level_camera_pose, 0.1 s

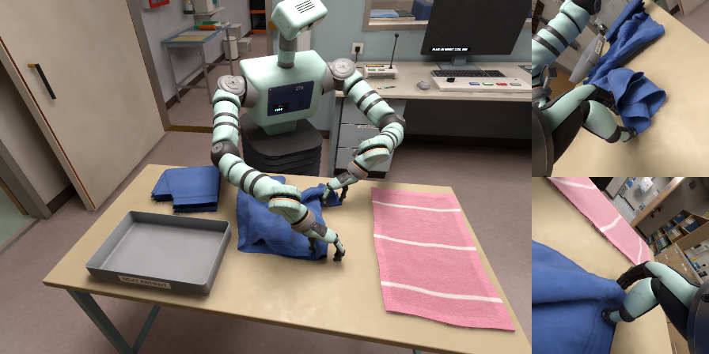R 128 636 494, 6 100 -2, 93 -6 -36, 48, tips 13 9 104, 18 70 105, 3 70 105. L 193 636 702, -3 100 -1, 96 4 27, 35, tips 13 -16 104, 18 -63 106, 3 -63 105. Base. Camera 653, -3 60 80, 100 5 0
R532659373506600498593494464048t500500500i500500500m500500500 L548659425497600499596504527035t500500500i500500500m500500500 B500500500

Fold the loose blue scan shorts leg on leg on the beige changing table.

R532660373 L548660425497600499596504527035
